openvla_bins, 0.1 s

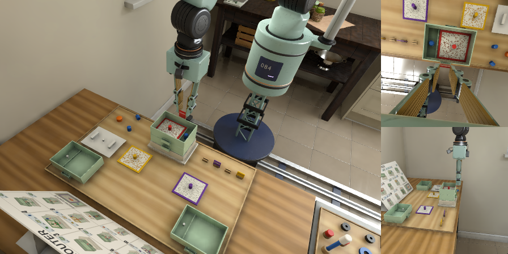R -24 -75 894, -7 68 73, -88 -39 27, 29. Base. Camera 784, 9 -67 -73

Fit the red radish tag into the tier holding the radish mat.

128 129 129 128 128 128 32 128 128 128
